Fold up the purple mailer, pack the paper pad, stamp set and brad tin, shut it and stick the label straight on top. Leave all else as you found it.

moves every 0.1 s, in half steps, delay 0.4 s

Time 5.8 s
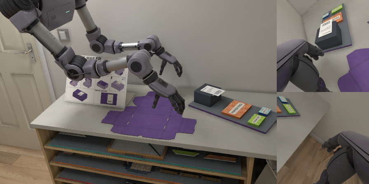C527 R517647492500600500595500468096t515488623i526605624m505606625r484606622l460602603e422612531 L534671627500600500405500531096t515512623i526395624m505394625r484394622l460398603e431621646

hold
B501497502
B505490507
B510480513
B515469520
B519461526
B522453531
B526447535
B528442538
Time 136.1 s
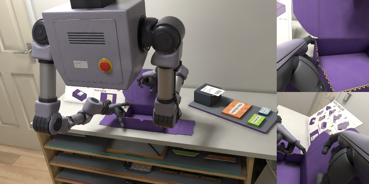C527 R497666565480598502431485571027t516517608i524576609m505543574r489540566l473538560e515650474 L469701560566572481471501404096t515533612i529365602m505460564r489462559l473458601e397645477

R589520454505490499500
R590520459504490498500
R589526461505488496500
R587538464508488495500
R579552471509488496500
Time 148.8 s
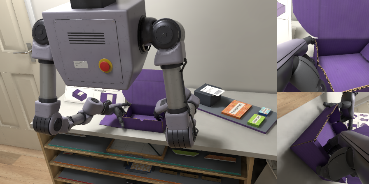C527 R518697545520592535406508534013t515541623i523571625m505568624r489540564l473538558e524647445 L469701559566572481471501404096t515533613i529365602m505460564r489462559l473458601e397645477

Rr500500497l500500498
Rr500501497l500500498
Ri500494498l500501498
Rr500501498l500501498
Rr500501499l500501498
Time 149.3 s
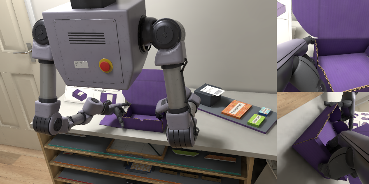C527 R519697545521592534406508534004t514545622i522564623m505564623r489540559l473538555e524647445 L469701559566572481471501404096t515533613i529365602m505460564r489462559l473458601e396645477

Rt506530483i500496499m500490497r500501499 L501512491
Rt505523488i501500500m500494498r500501499l500501499 L491500495i500503502l500498501
Rt504518492i501503501m500497499r500501499 L479486499
Rt503514494i501503501m500497499l500501499 L463472503i500503503
Rt503510496m500496499 L450464509
Rt502509497i500498500m500493499 L442464511t501496502
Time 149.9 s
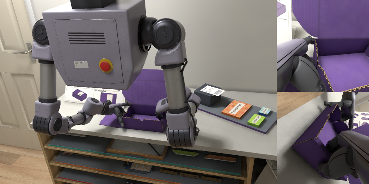C527 R519697545520592534406508534004t515546622i522565624m505565624r488542556l473539551e524647445 L469701559566572480471500404096t515532613i529365602m505460564r489462559l473458602e396645477

Rt502507498i500498500 L442464511
R502502501497500505500t501504499i500499500m500495499 L464478506
Rt500502499i500500499m500498499
Rt500504499i500499499m500497499
Ri500499500
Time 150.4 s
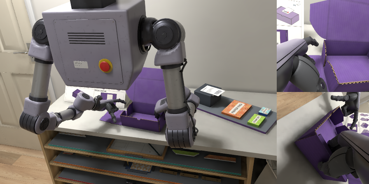C527 R518696545520592534406507534005t516548622i522569625m505566625r488543556l472540551e523647445 L456693561567572480471500404096t516526616i529367605m505460564r489462559l473457602e380641479

hold
Rt499504499
R497498501502500497500t499503499 L499500502
R496498500501500498500
R496500502494500510500
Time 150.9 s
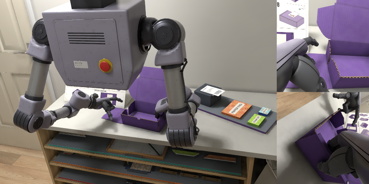C527 R518697545518593533406506534006t516547623i523570625m505566625r488543556l472540551e524647446 L454692561567572480471500404096t516526617i529367605m505460564r489462559l473457602e378640479

R504502505485498521500
R508504507480498525500
R505506503480498525500
R503506502480500525500
R503508502478500524500t500505498
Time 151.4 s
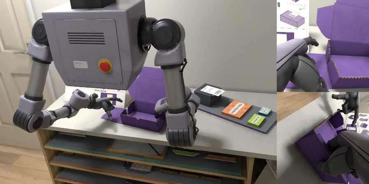C527 R517697545512595529406501533006t515547623i523570625m505566625r488543556l472540551e526648449 L454692561567572480471500404096t516526616i529367605m505460564r489462559l473457602e378640479

R505510503478498524500t501506497i500498499m500496499
R505516503482498522500t502508497i500498499
R503524502488500512500
R501532498i500499500
R502540497
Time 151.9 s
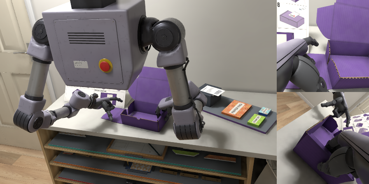C527 R517697546489599511407486533007t514545624i522569625m505565624r488543556l472540551e533648459 L454692561567572480471500404096t516526617i529367605m505460564r489462559l473457602e378640479

R502546497t501510496
hold
R500544496492502498500
R499542495497502489500
R495538492504502482500 L497498501
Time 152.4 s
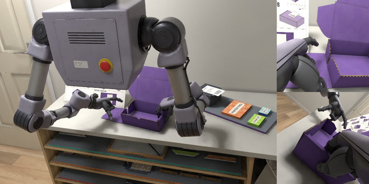C527 R518697546484598511407481532006t515544624i522567624m505564624r488544556l472540551e534648461 L454692561567572480471500404096t516526617i529367605m505460564r489462559l473457602e378640479

R492534490509502477500
R489530487512500477500
R488528486515500476500
R489522487512500480500
R490520489507498488500 L497500498499500502500
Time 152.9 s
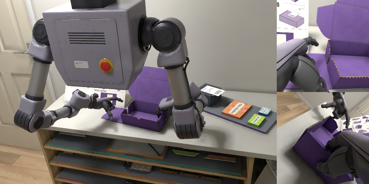C527 R518698547496598520405490531005t517546623i522567624m505564624r488544555l472540551e531648456 L455692562567572480471500404096t516526617i529367605m505460564r489462559l473457602e378640480

L497500498
R494518491498500499500
hold
hold
hold
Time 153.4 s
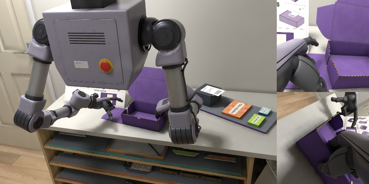C527 R518699547509595530404499529006t515545623i522568624m505564624r488543555l472540551e527648450 L455692562566572480471500404096t516526617i529367605m505460564r489462559l473457602e378640480

L495502497
L494502499
hold
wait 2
R497502498500500500500
hold
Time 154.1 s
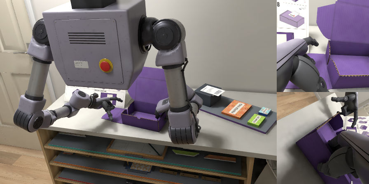C527 R517699547509595530404500530006t515545623i522568624m505564624r488543555l472540551e526648450 L454692562566572480471500404096t516526617i529367605m505460564r489462559l473457602e378640480

Rm500497499
Ri500498500
hold
R500500500
hold
Ri500497499
Rm500495498
Rt501505499i500498500m500497499
Rt500501500i500499500m500499500
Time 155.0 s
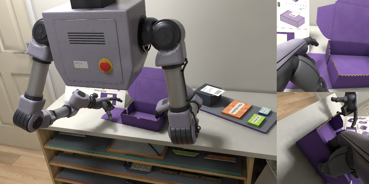C527 R517698546509595530404500530006t515546624i522569625m505565625r488543556l472540551e527648450 L454692561566572480471500404096t516526617i529367605m505460564r489462559l473457602e378640480

Rt500499500i500501500m500501500
hold
Ri500501500m500501500
Rt500499500i500501500m500501500
Rt500496500i500504500m500504500
Rt500487500i501507500m500507500r500500503l500499503
Rt500484500r500498505l501498505
Rt500486500i500503500m500502500r500497509l501498506
Rt500492501i500500501r500499507l500499505
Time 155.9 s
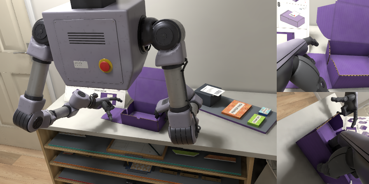C527 R517698546509595530404500530011t515543623i523571625m505568625r488543555l472540551e527648450 L454692562566572480471500404096t516526617i529367605m505460564r489462559l473457602e378640480

Ri500498500m500498500r500500508l500500504
R498500499i500497500m500498500r500500507
R498490496498500499500i500497500m500497500r500500506
R496476495i500498500m500497500r500500504
R498458496i500498500r500500499
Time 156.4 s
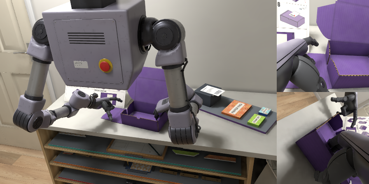C527 R517698546509595531404499530034t515526624i523576625m505573625r489540565l473538558e527648450 L454692562566572480471500404096t516526617i529367605m505460564r489462559l473457602e378640480

R501446498i500497500r500500496
R502438501i500497500r500500496
R500442500i500497500
R500466500i500498500r500500499
R500490500
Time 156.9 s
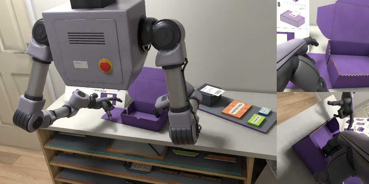C527 R517691546509595530404500530030t515525624i523573625m505569625r489540570l473538559e527648449 L454692562566572480471500404096t516526617i529367605m505460564r489462559l473457602e378640480

hold
hold
hold
hold
R499500502
hold
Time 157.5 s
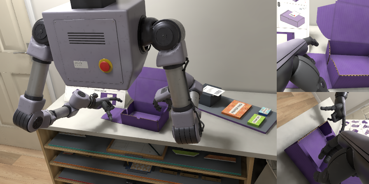C527 R517682546509595530404500530029t515525624i522569625m505569625r489540566l473538559e530648450 L454692562566572480471500404096t516526617i529367605m505460564r489462559l473457602e378640480

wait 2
Li500501501
Lt500498501i500505505m500500501
Lt499494504i498514513m500499504r500500502l501503497
Lt499490505i498519515m500499506r500499504l502510483
Lt499490505i498519513m500498508r500499505l501509467
Lt499493503i498515508m500497507r500499504l500502466
Lr500499504
Lr500499502
